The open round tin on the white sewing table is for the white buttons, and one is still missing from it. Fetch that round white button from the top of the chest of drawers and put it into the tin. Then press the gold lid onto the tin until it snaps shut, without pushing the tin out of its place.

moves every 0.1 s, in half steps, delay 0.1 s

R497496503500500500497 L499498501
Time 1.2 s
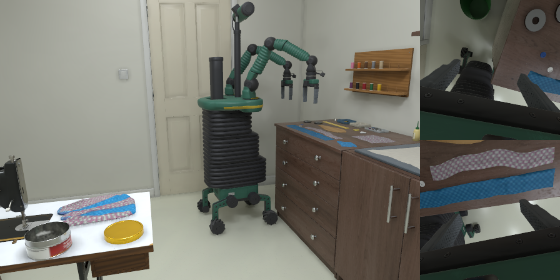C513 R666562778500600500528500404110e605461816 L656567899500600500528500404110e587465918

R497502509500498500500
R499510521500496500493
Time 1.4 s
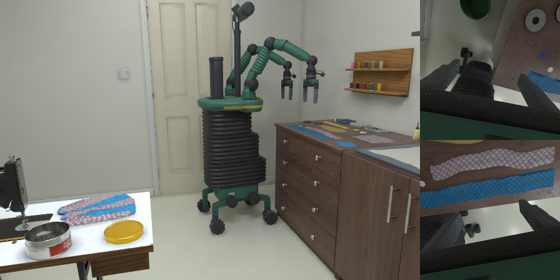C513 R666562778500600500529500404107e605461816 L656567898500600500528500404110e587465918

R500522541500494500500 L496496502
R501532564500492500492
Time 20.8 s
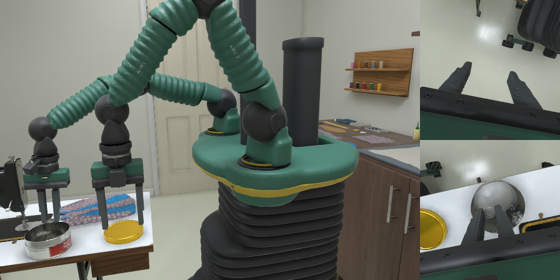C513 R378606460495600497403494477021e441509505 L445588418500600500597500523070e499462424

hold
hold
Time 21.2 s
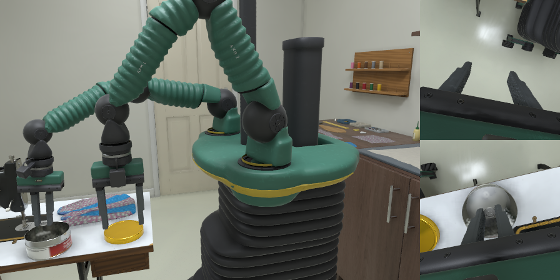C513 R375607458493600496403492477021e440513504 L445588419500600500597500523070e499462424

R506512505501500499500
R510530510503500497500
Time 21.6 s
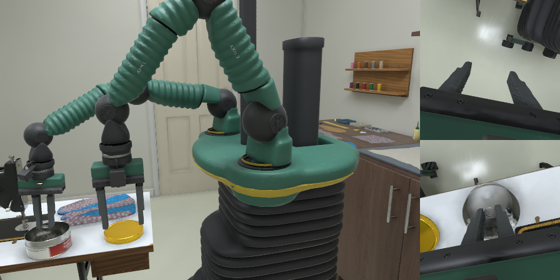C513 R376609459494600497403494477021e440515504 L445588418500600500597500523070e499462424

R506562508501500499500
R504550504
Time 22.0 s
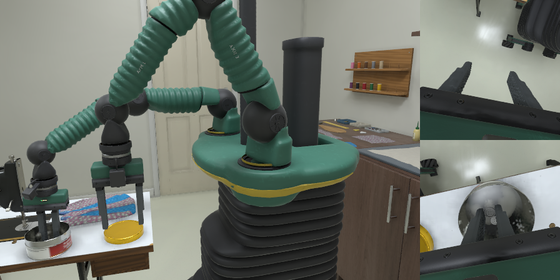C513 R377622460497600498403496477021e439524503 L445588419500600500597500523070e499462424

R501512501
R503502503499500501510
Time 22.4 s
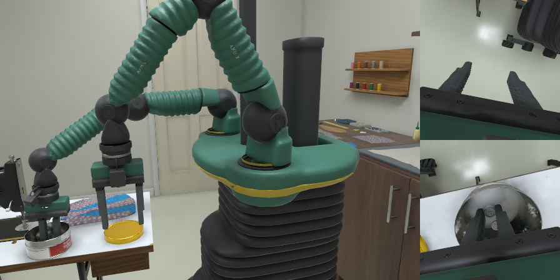C513 R377627460496600498403496477021e439527502 L445588418500600500597500523070e499462424

hold
hold
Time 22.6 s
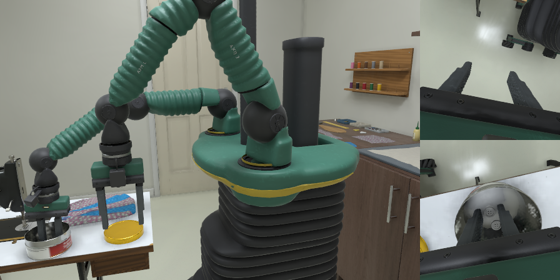C513 R377627460496600498403495477030e439526502 L445588419500600500597500523070e499462424

R501496501
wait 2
R503480503 L499502510501500501500
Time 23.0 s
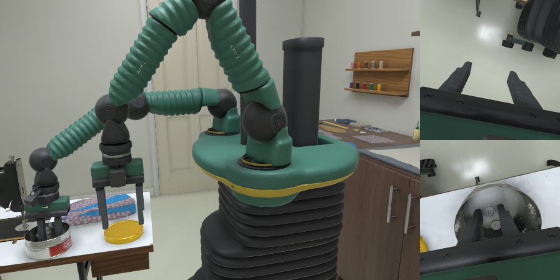C513 R377627460496600498403495477030e439526502 L445588418500600500597500523070e499462424

R503460503 L495508520504500501500
R501434501 L491514533507500501500
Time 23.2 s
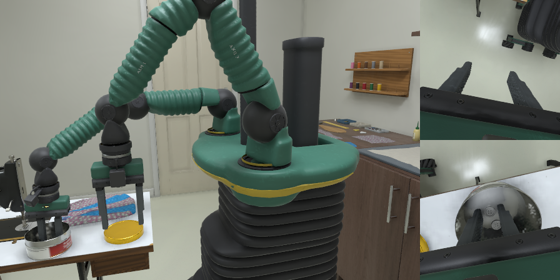C513 R377626460496600498403495477030e439525503 L445588419500600500597500523070e498462424

R507418504499500499506 L486520544509500503500
R526428522496500496500 L484528556513500504500
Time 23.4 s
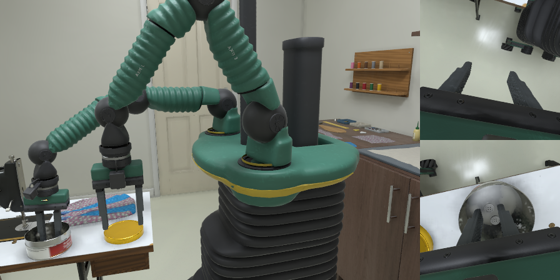C513 R377620460495600498403495477030e439520503 L444590422499600503597500523070e497463424

R548450545491500495507 L481532564516500504500
R567476563487500493500 L478532567516500504500
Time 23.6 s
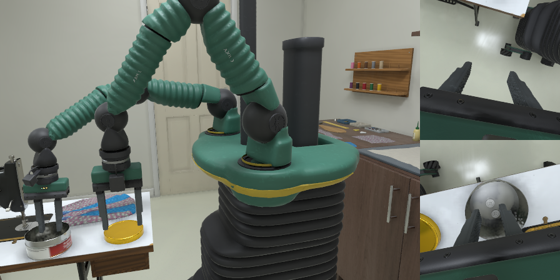C513 R379612462496600497403496477036e439511506 L442593428498600507597500523070e493465423

R578492569484500493508 L477532569517502505500
R580500572484500493500 L477532569517500505500
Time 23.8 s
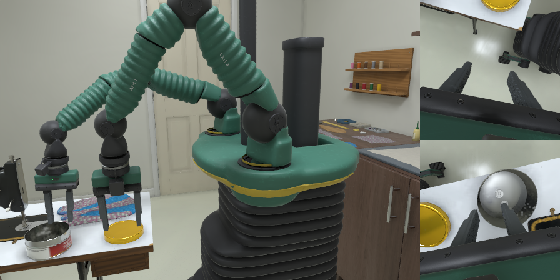C513 R385609468498600492403496478043e441500514 L440597435498599513597499523070e490467422

R580502572484500493507 L478534567517500505500
R580502572483498492500 L478534567517500505500
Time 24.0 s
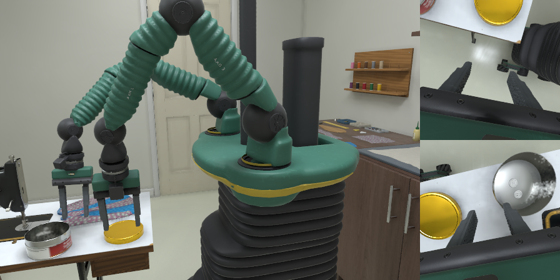C513 R393609476499599486403496478051e443493523 L437601442496598519597499523070e486471420

R580502572483498492507 L478534564514500505500
R580502572484500491500 L480534560514500505500
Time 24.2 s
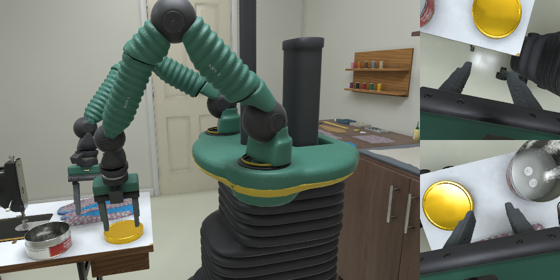C513 R402610483501598480403497478058e445488532 L434605449495597525597499522070e481475419

R578506569486500492505 L484536553514500505500
R569518556486500492500 L490540537510500504500
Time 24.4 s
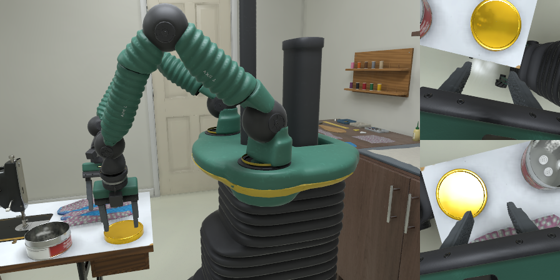C513 R410610491504597475403498478065e447485541 L432609456494595529597500522070e477479418

R555532540488498495500 L495542520
R533540523493498496500 L497534509
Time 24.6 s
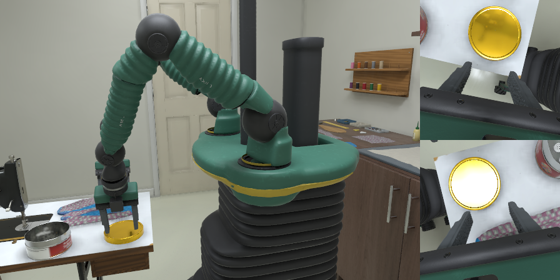C513 R417612497506595470402499478070e449484550 L431614460493594533597500522070e474484417

R516536507 L500522503
R504520498 L503510500
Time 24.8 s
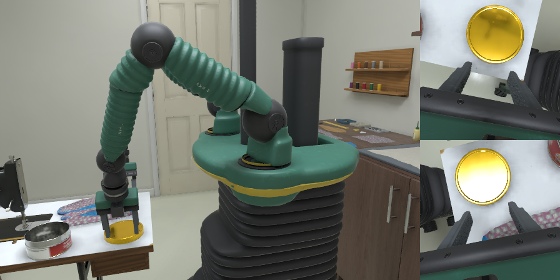C513 R421617500507594467403500477070e448488554 L430618461492594534598500522070e471487417

L501502499
hold
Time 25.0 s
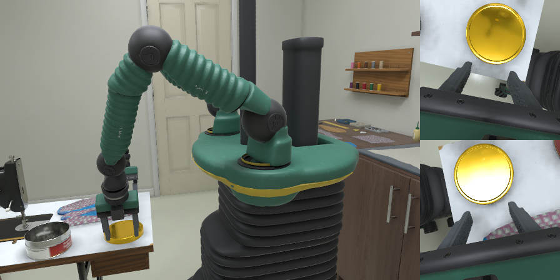C513 R421619500508594467403500477070e446490554 L430620461492594534597500522070e470488417

hold
hold
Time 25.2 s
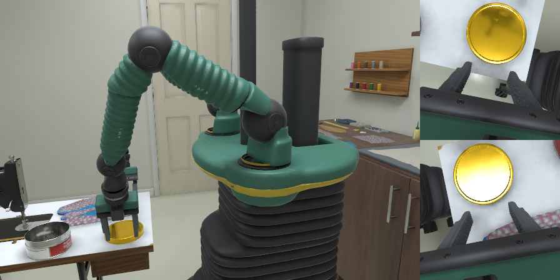C513 R421619500508594467403500477070e446490554 L430620461492594534597500522070e470488417

hold
hold
hold
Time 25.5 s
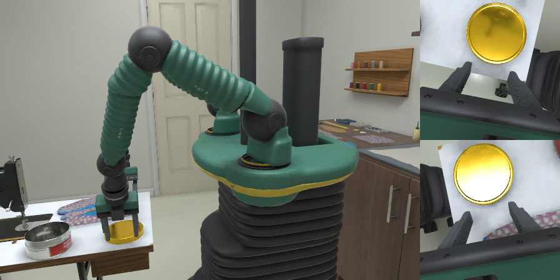C513 R421619500508594467403500477070e446490554 L430620461492594534597500522070e470488417

R501496499
hold
R501498499
hold
R503506497 L501506501
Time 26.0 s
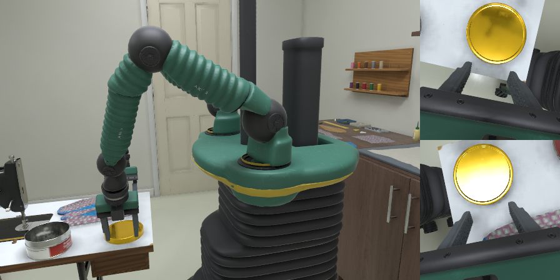C513 R421619500508594467403500477070e446490554 L430620461492594534597500522070e470488417

R503520494 L502522504
R504532493 L502532507
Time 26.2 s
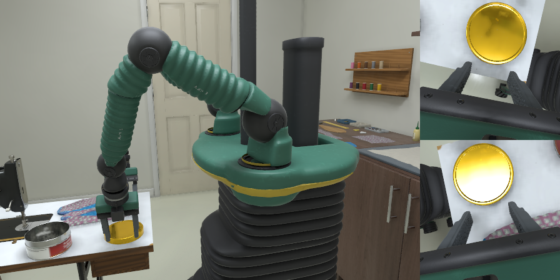C513 R421620500508594467403500477070e446490554 L430620461492594534597500522070e470489417

R504532490 L499530510
R505522486 L498520511500498500500
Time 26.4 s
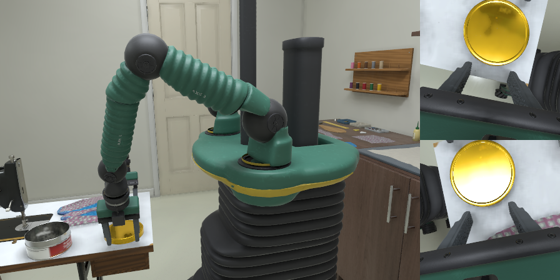C513 R422625499508594467403500477070e444493553 L430625463492594534598500522070e468492417

R505508486 L501508514
R507498487 L499500513
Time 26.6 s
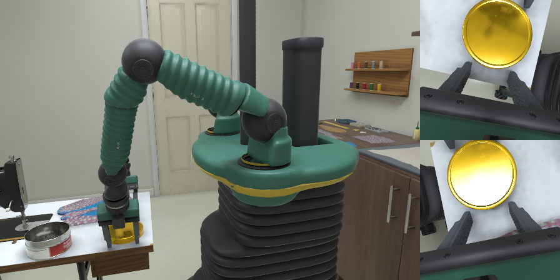C513 R422627497508594467403500477070e442495551 L430627464492594534597500523070e466494418

R504496493
hold
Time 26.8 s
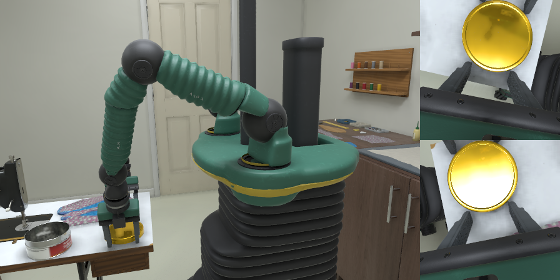C513 R422627496508594467403500477070e442495550 L429627465492594533597500523070e466494419

hold
R501480496 L501480501
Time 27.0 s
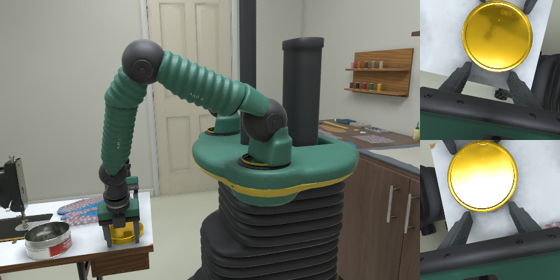C513 R422627496508594467403500477070e442495550 L429627465492594533597500523070e466494420

R498460496 L499460501
R497438494 L497438500
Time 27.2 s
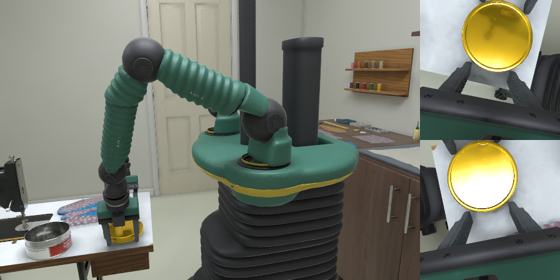C513 R422625496508594467403500477070e442494550 L429625465492594533597500523070e466493420

R493424493 L493424499
R477422487499500501500 L477422492
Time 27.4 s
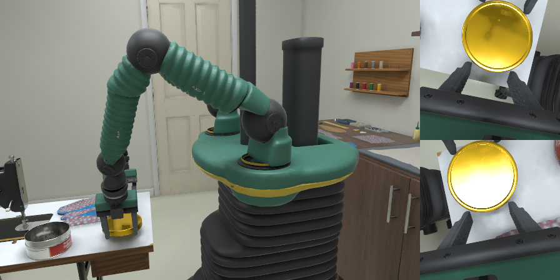C513 R421618496508594467403500477070e445490550 L428618465492594533597500523070e469489420

R457432479497500503500 L456432486500502503500
R434458471499500504500 L433458476500502506500
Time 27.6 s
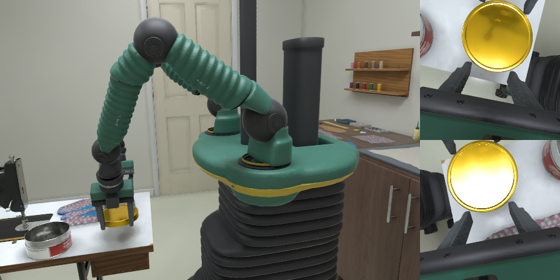C513 R419612495507594467403499477070e448485551 L426612464492594533597500523070e472484420

R417480466497500506500 L417480472500500506500
R411494464497500506500 L411494469500500506500e475534501
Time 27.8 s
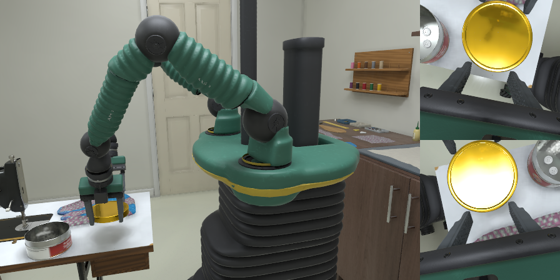C513 R413607493505594467403498477070e448485550 L420607461490594533597502523070e473483419

R411498464496500507500 L411498469499500507500e472540501
R412498465497500509500 L411498469497500509500e470546497
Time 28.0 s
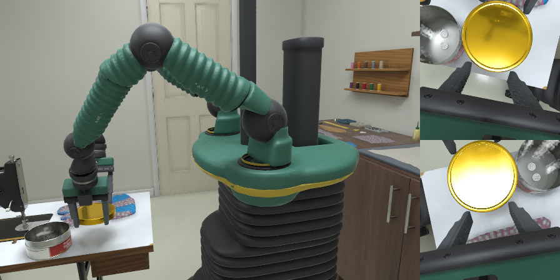C513 R401607488504594466403495477070e445489547 L408607457488594532597504523070e471487419

R412496465497502509500 L413498471500500508500e470552497
R415498465497502509500 L414500469500500508500e470554500
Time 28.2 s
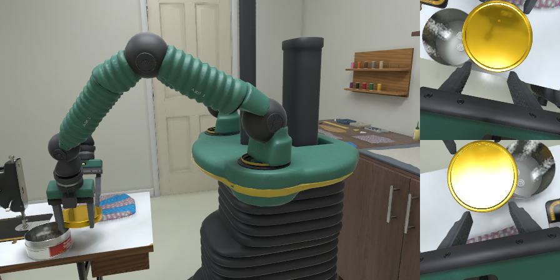C513 R391607485501594466403493477070e442493545 L398607454486594531597507523070e468491419

R420498466496500507500 L420500472499500507500
R437498474497500506500 L438498478499500507500
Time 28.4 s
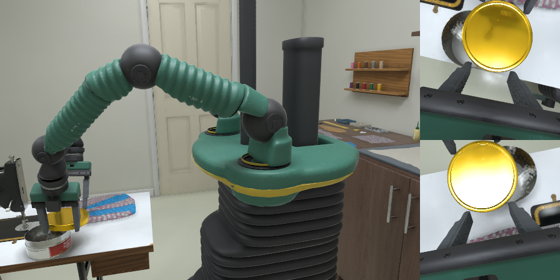C513 R382607481499594465403490477070e439498541 L389607450484594531597509523070e465497419

R457498482 L458498486500500506500
R480496489499502504500 L479496494
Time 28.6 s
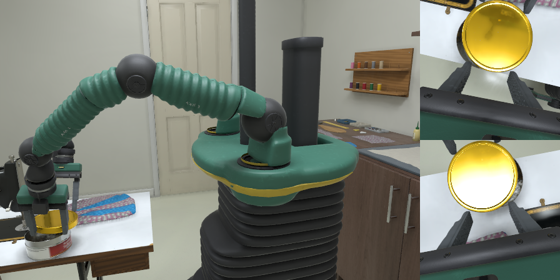C513 R376608479498594465403489477070e437503538 L383608448482594531597511523070e462501419

hold
hold
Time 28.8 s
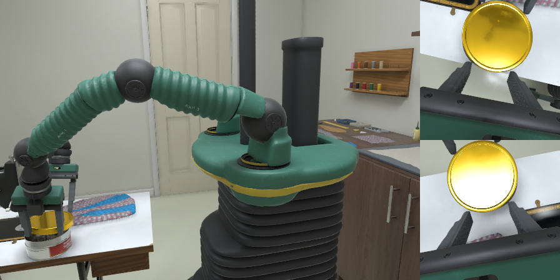C513 R374608478497594465403488478070e436505537 L381608447482593531597511522070e461504420

hold
hold
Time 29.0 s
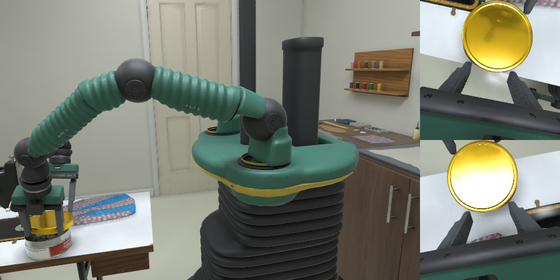C513 R374608478496593465403488478070e436505537 L381608447481593531597512522070e461504419

R498502496 L500504500
R498508496 L499510501
R498514496 L499516501
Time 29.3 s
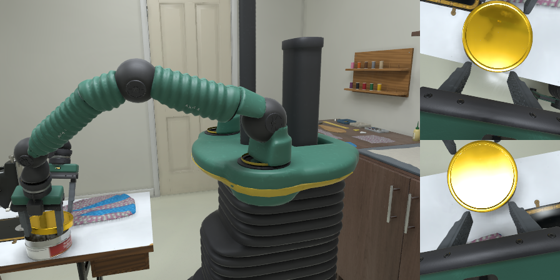C513 R374608478496593465403488478070e436506537 L381608447481593531597512523070e461504419

R500516497 L501516501
R500512497 L501510501
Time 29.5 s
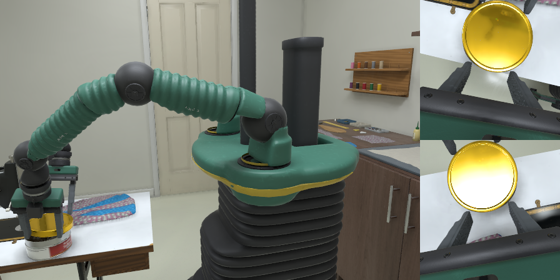C513 R373610478497593465403488478070e435507536 L380610447481593531597512523070e460506420

R500504497 L501504501
R498498496 L499500501
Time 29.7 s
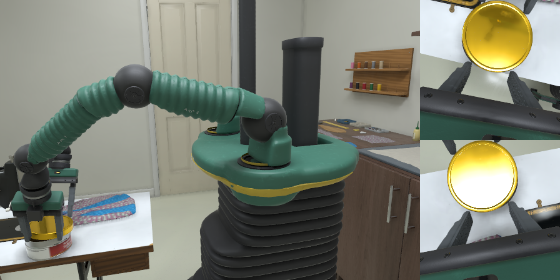C513 R373611478497593465403488478070e435508536 L380611447481593531597512523070e460507419

R496496496 L497498500
R493496496 L494498500
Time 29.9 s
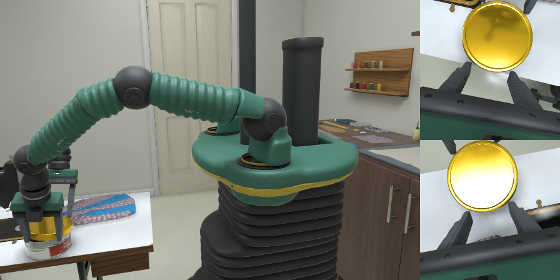C513 R373612478497593465403488478070e435509536 L380612447481593531597512523070e460508420

R493496496 L494498500
R496498496500500497500 L496498502501500499500
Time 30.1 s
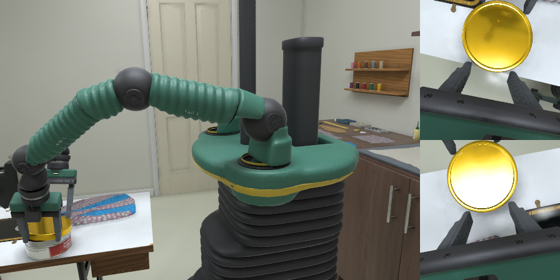C513 R372612478496593465403488478070e434510536 L379612447481593531597512523070e460509420

R497498497500500494500 L499498501503500494500
R498498496501500493500 L499498501503500491500
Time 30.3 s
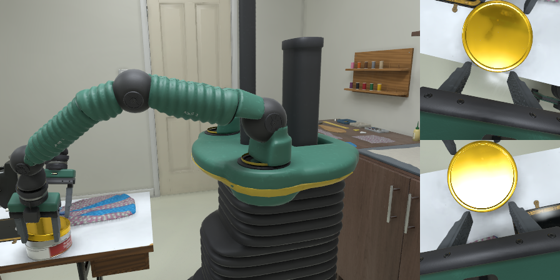C513 R371612478497594465403489478070e434511535 L378612446482593531597511523070e459510420

R498498496501500493500 L500498500503500491500
R500498497501500493500 L500498500501500493500
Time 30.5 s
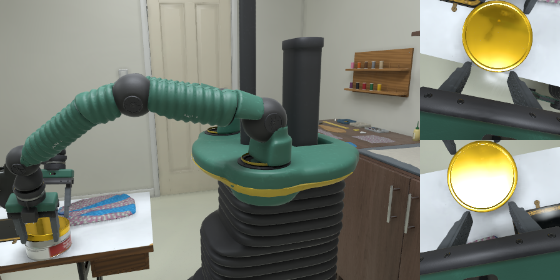C513 R371612478500594465403492477070e434513534 L378612446485594532597508523070e458512421

R500500497501502493500 L501500501501502493500
R501500499500502492500 L500502503504502493500
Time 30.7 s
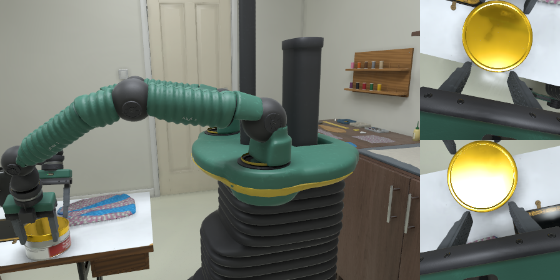C513 R370613477503594466403494477070e433516532 L377613446487594532597505523070e458515422

R501500499500500492500 L501502501504500493500
R503500497 L501502501
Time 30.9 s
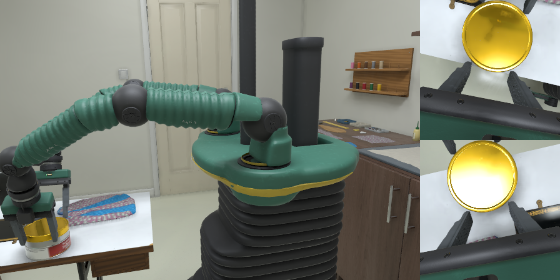C513 R370613477504594467403497477070e433518530 L377613446490594532597503522070e457519423

R503502497
R504502498 L504502501
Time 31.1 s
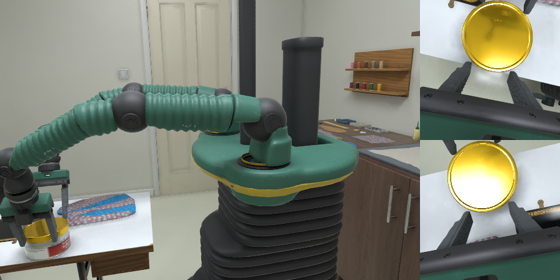C513 R370613477508594467403500477070e432521529 L377614446492594533597500523070e456521423

R504504498 L504504501
R503506497 L503508503
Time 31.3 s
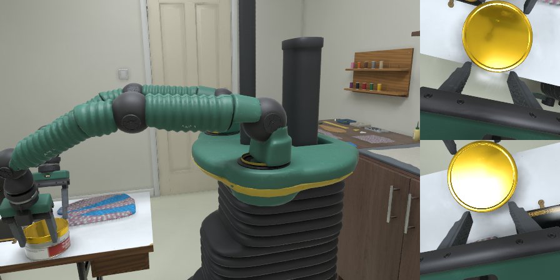C513 R370614477507594467403500477070e432521529 L377614446492594533597500523070e456521423

R503506497 L503506503
R504502498
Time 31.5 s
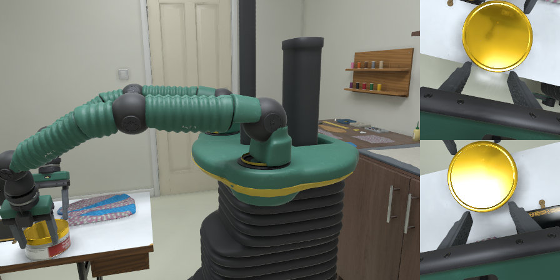C513 R370615477507594467403500477070e432522529 L377615446492594533597500523070e456522423

R503498500 L504498501
R502492507 L505492494
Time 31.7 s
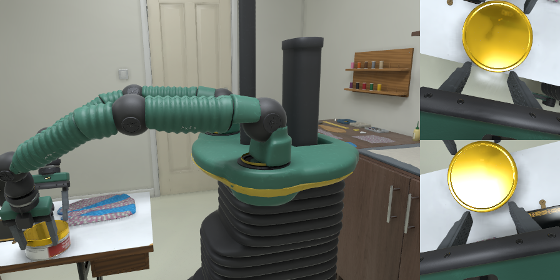C513 R370616477507594467403500477070e432522529 L377616446492594533597500523070e456523423

R500484511 L507484487
R502466510 L505466488500500500500
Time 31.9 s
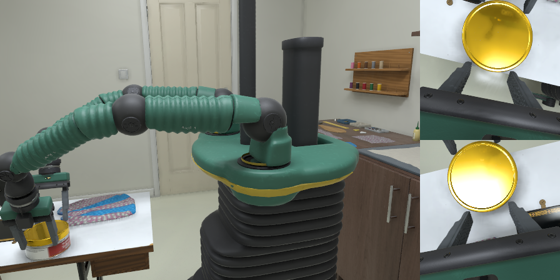C513 R370615478508594466403500477070e432522529 L377616446492594534597500523070e456522423

R503452500500500500494 L503452500500500500494
R508458477 L499460524
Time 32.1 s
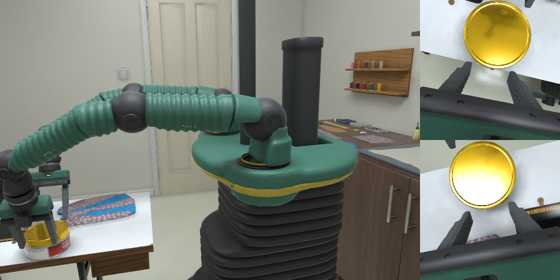C513 R369613479507594466403500477070e433520530 L377613445492594534597500523070e457520422

R514476456501500499496 L495476544500500500497
R514490453 L493490546
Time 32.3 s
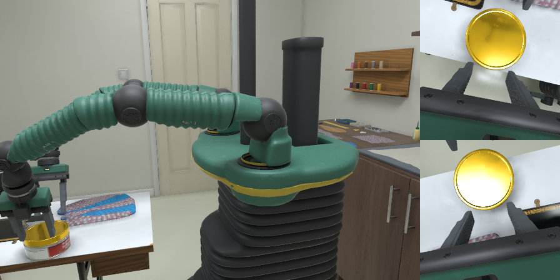C513 R370608477507594466403499477064e433517530 L377608447492594534597500523064e457517423

R509498464 L494496536
R506498481 L499498518
